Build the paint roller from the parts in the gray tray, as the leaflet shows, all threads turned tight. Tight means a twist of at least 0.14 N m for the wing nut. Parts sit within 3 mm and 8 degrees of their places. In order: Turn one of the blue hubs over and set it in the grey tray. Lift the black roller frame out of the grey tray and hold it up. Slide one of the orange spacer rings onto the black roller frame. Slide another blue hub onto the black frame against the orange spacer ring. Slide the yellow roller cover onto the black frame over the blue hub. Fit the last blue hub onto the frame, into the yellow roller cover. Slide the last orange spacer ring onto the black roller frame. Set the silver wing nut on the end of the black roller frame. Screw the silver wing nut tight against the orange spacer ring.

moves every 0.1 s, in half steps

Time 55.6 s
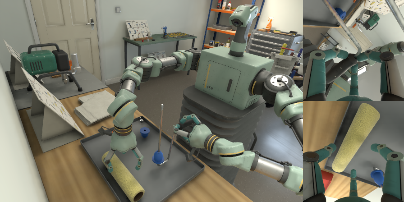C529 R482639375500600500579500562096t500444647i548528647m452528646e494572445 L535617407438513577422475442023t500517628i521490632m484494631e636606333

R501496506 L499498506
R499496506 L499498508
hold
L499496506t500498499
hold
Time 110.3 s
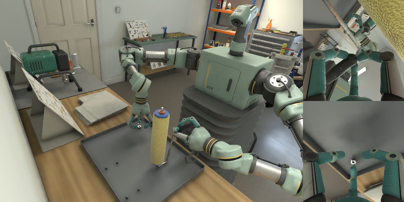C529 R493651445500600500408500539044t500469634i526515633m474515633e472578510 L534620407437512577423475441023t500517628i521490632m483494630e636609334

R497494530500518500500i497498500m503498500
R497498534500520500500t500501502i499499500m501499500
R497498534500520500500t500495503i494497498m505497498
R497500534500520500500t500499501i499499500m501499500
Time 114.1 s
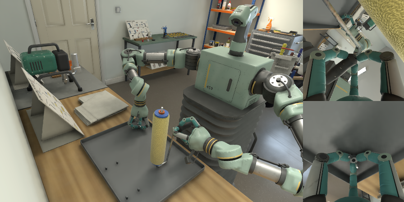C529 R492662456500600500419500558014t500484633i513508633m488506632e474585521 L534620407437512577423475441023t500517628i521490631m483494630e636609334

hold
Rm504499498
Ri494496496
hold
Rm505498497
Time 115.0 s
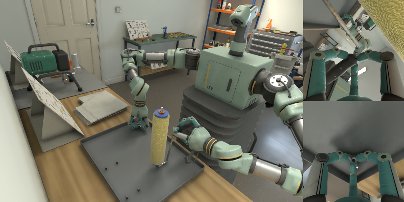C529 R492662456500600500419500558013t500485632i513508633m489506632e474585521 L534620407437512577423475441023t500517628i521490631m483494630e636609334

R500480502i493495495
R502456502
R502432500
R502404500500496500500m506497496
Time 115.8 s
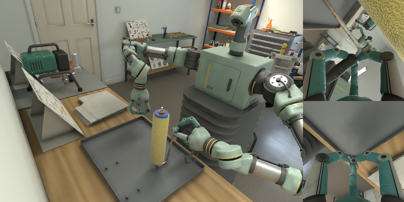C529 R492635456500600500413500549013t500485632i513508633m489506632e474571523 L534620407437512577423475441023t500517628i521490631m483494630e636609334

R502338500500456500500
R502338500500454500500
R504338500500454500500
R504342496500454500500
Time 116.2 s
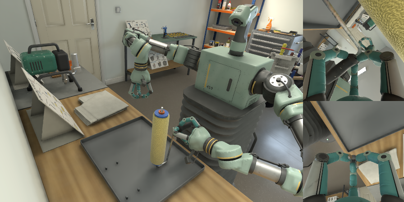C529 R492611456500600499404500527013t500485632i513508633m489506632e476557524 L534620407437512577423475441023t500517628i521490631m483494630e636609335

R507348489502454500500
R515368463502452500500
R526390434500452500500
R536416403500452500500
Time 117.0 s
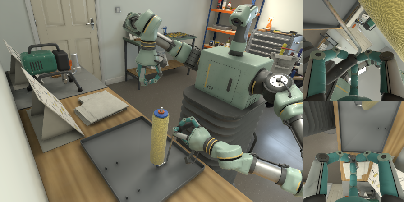C529 R499584432500600500402500480013t500485632i513508633m489506632e482535499 L534620407437512577423475441023t500517629i521490631m483493631e636609335

R551458354498454500500 Lt501498499
R551462354498452500500 L502498502t501498499
R550468356498452500500 Lt501498499
R548480362498454500500 Lt501498499
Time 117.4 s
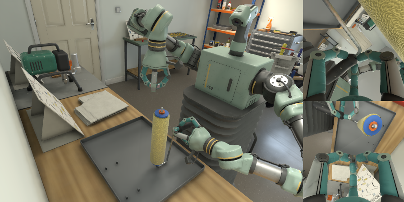C529 R508578407500600500411500454013t500485632i513508632m489506632e489529477 L534620407437512577423475441023t500517628i521490631m483493631e636609335

R545490373498460500500 Lt501498499
R535500401498468500500 Lt501498499
R524504430498478502500 Lt501498499
R513502461498486502500 Lt501498499
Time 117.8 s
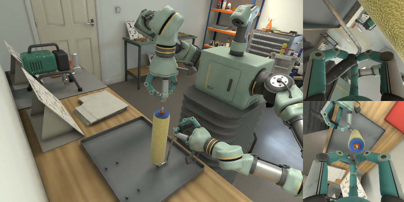C529 R513578391500600500420500440013t500485632i513508632m489506632e498529460 L535621407437512577423475441023t500517628i521490631m483493630e636609335

Lt501498499
Lt501498499
R502498502 Lt501498499
Lt501498499
Lt501498499
Lt501498499
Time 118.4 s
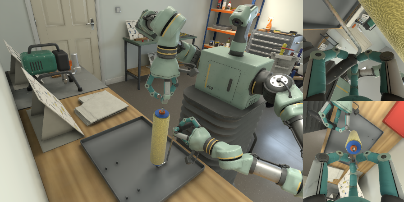C529 R513578389500600500422500438013t500485632i513508632m489506632e500529458 L535620407437512577423475441023t500517628i521490631m484494630e636609335

Lt501498499
Lt501498499
Lt501498499
hold
hold
R499498506
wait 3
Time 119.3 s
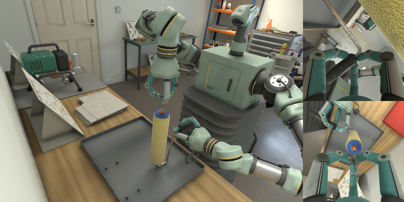C529 R513578389500600500422500438013t500485632i513508632m489506632e500529458 L535621407437512577423475441023t500517628i521490631m484494630e636609335

hold
R502502504500494500500
R502506502500486500500
R502514502500474500500
R502520500502466500500
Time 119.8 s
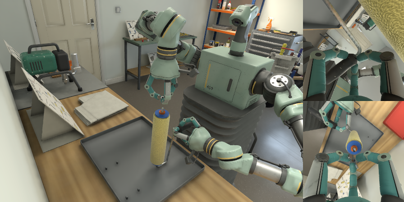C529 R513579389500600500425500434013t500485632i513508632m489506632e500529458 L535621407437512577423475441023t500517628i521490631m484494630e636609335

R504524500502464502500
R504526500502466502500m505498497
R504526500500476502500
R502526502500486500500
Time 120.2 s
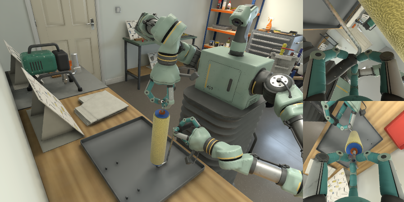C529 R514582389499600500437500423013t500485632i513508632m489506632e499531457 L535620407437512577423475441023t500517628i521490631m484494630e636609335

R500522502
R500520504
R500518504 Lt501498500
R502518504
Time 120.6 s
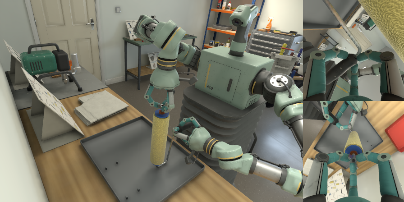C529 R514586389499600500440500420013t500485632i513508632m489506632e498533457 L535621407437512577423475441023t500517628i521490631m484493630e636609335

Lt501498499
R500506504500508500500 Lt501498499
R500504504500544500500 Lt501498499
R500502504498588500500 Lt501498499
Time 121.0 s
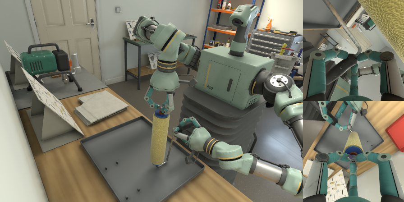C529 R514588389499600500439500421013t500485632i513508632m489506632e497534457 L535621407437512577423475441023t500517629i521490631m484493630e636609335

R500502504498626500500 Lt501498499
R500502504498646500500e493520493 Lt501498499
R500502504500652500500 Lt501498499
R500502504500654500500 Lt501498499
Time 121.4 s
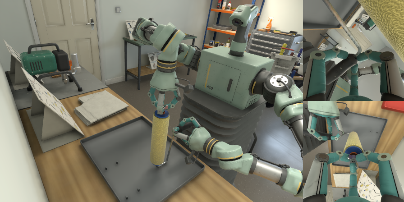C529 R514588389500600500402499479013t500485632i513507632m489506632e496536457 L535620407437512577423475441023t500517628i521490631m483494630e636609335

R500502502500656502500 Lt501498499
R500502502498656502500 Lt501498499
R500502502498656502500 Lt501498499
R500502504498656500500e493524491
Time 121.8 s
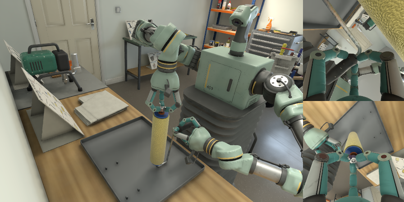C529 R514588389499600500412499548013t500485632i513507632m489506632e496537456 L534620407437512577423475441023t500517629i521490631m483494630e636609334

R500502504498656500500 Lt501497499
R500502504498656500500 Lt501497499
R498500502498656500500 Lt501497499
R498500502498656500500 Lt501497499
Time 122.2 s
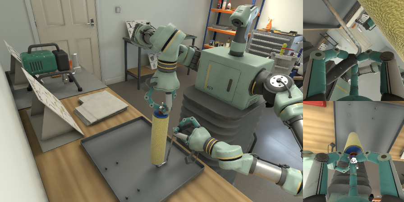C529 R514588389499600500483500599013t500485632i513508632m489506632e495540456 L534620407437512577423475441023t500517629i521490631m483494630e636609334

R498500502498658500500e493528489 Lt501497499
R500500504500658500500 Lt501497499
R500500504500656500500 Lt501497499i476507484
R500500504498656500500 Lt501497499
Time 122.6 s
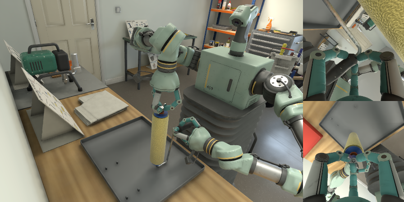C529 R514588389499600500560500580013t500485632i513508632m489506632e494543454 L534620407438512577423475442023t500517629i521490631m483494630e636609334

R500500502498656500500
R500500502498656500500 Lm518501488
R500500502498656500500e497532484
R500500502498656500500
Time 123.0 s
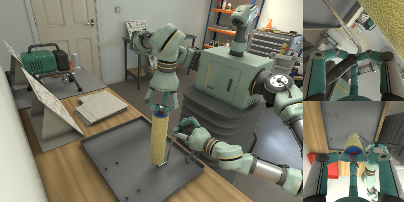C529 R514588389499600500599501512013t500485632i513508632m489506632e493547453 L535620407438512577423475442023t500517629i521490631m483494630e636609334

R500500502498656500500
R500500504498656500500
R500500504500656500500
R500500504500656500500t500503498i494496496m503498499e501516490
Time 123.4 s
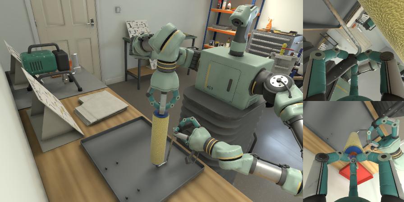C529 R514588389499600500577500436013t500485632i513507632m489506632e492551452 L535621407438512577423475442023t500517629i521490631m484493630e636609334

R500500502500656500500t500501500i498498499m501499500
R502500502498648502500t500499500i501500500m500501500
R502500504498610502500t500498500i502501500m498501500
R502500504500566502500t500497500i502502500m497502500
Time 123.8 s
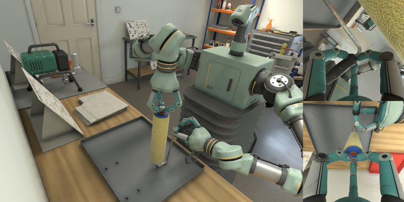C529 R514588389499600500512500401015t500483632i515508632m488507632e492553451 L535621407437512577423475441023t500517629i521490631m484493631e636609335

R502492504500530500500t500496500i503502500m496502500
R502480504t500494500i504503500m494503500
R502462504t500495500m495503500
R502450504500494500500
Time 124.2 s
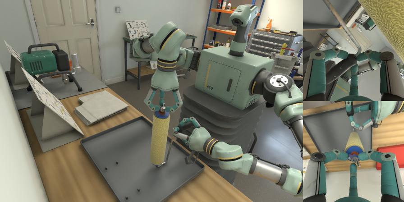C529 R514586389499600501498500400027t500477632i519511632m483510632e493552451 L535621407437512577423475441023t500517629i521490632m484493630e636609335

R500456504500454500500t500500501i500500501
R500472502500408500500t500501500
R500486502500370500500i499500500m500501501
R500494504500352500500t500501500
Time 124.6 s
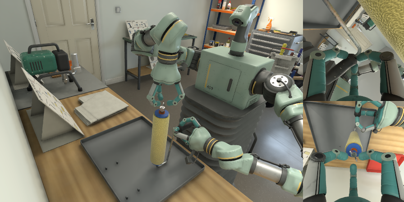C529 R514581389499600500533501406028t500477632i519511633m481511632e494546452 L535620407437512577423475441023t500517629i521490631m484493631e636609335

R500496504502346500500
R500498504502344500500
R502498504502342498500e508480505
R502498502502342498500
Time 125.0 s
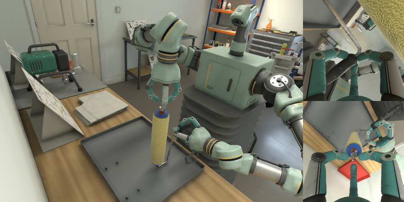C529 R514581389499600500591501459028t500478633i519511633m481511633e495542453 L535620407437512577423475441023t500517629i521490631m484493631e636609335

R500498504502342498500
R500498502500342500500
R500496504500342500500
R502498504500342500500
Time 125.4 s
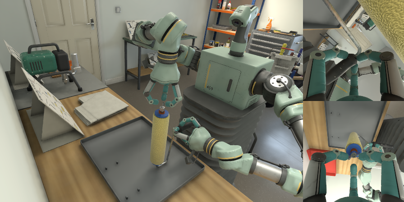C529 R514581389499600500592501539028t500478633i519511633m481511633e496538455 L535620407437512577423475441023t500517629i521490631m484493631e636609334

R502496504502342500500
R500498504502342500500e506488501 Lt501498498
R500498502502342500500 Lt501498498
R500498504502342498500 Lt501498499i476507485
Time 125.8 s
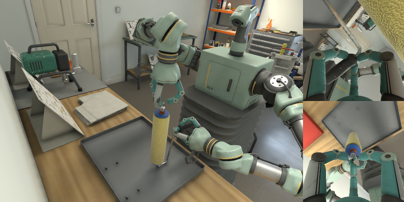C529 R514581389499600500533500594028t500478633i519511633m481511633e497536456 L535620407437512577423475441023t500517628i521490631m484493630e636609334

R500498504502342498500 Lt501498499
R502498504502342498500 Lt501498499
R502498504500342498500 Lt501498499
R500498502500342500500 Lt501498499
